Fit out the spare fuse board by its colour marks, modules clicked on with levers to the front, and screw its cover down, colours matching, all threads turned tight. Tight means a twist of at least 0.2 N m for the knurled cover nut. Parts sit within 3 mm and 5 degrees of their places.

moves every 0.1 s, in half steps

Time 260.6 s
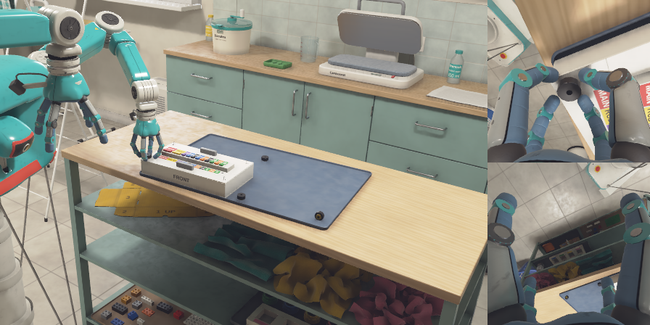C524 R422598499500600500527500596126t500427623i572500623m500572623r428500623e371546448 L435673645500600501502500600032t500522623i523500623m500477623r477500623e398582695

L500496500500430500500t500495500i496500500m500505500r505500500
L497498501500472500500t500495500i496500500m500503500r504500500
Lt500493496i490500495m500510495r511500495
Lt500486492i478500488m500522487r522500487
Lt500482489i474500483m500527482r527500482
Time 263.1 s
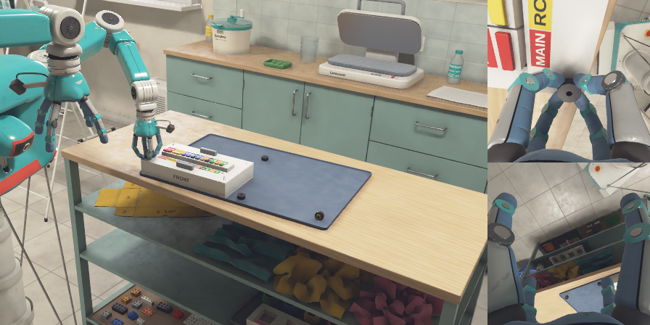C524 R422598499500600500527500596126t500427623i572500623m500572623r428500623e371546448 L435673646501600500529500404018t500516621i515500621m500485622r484500622e398581695

L498494499499612502500
L498494499499610502500
L498494499500610500500
L498494499500596500500
L498496499500490500500t500476484i465499471r535499470
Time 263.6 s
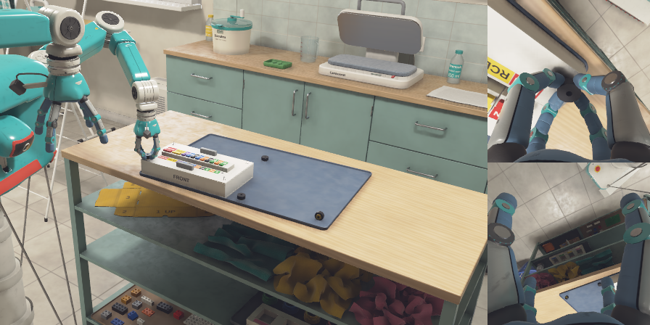C524 R422598499500600500527500596126t500427623i572500623m500572623r428500623e371546448 L435673646500600500436499423017t500516621i515500621m500485622r484500622e398582695

Li465499471r535499470
Li465499471r536499470
Li465499471r536499470
Li465499471r536499470
Lt500479487i469499477m500532476r532499476
